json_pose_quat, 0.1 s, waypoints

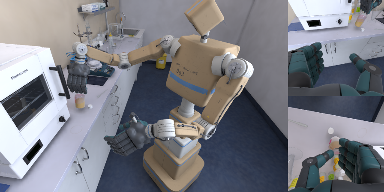R 645 -452 164, 23 9 -97, 59 78 21, 15, tips 0 -21 179, 43 20 183, 14 20 183, -14 20 183, -43 20 183. L 620 15 120, 50 -71 -50, -82 -57 0, 92, tips 0 61 180, 43 -57 184, 14 -57 184, -14 -57 184, -43 -57 184. Camera 846 474 726, -52 -63 -58, -79 62 4
{"right": {"position": [0.645, -0.452, 0.164], "rotation": [0.093, 0.323, 0.939, 0.079], "gripper": 0.015, "thumb": [0.000, -0.021, 0.179], "index": [0.043, 0.020, 0.183], "middle": [0.014, 0.020, 0.183], "ring": [-0.014, 0.020, 0.183], "little": [-0.043, 0.020, 0.183]}, "left": {"position": [0.620, 0.015, 0.120], "rotation": [0.233, 0.767, -0.400, 0.445], "gripper": 0.092, "thumb": [0.000, 0.061, 0.180], "index": [0.043, -0.057, 0.184], "middle": [0.014, -0.057, 0.184], "ring": [-0.014, -0.057, 0.184], "little": [-0.043, -0.057, 0.184]}}

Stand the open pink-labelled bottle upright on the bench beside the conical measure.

{"right": {"position": [0.648, -0.476, 0.163], "rotation": [0.083, 0.396, 0.912, 0.071], "gripper": 0.000, "thumb": [0.000, 0.003, 0.168], "index": [0.043, 0.009, 0.179], "middle": [0.014, 0.008, 0.179], "ring": [-0.014, 0.008, 0.179], "little": [-0.043, 0.009, 0.179]}, "left": {"position": [0.619, 0.016, 0.120], "rotation": [0.233, 0.767, -0.399, 0.445], "thumb": [0.000, 0.062, 0.181], "index": [0.043, -0.058, 0.184], "middle": [0.014, -0.058, 0.184], "ring": [-0.014, -0.057, 0.183]}}
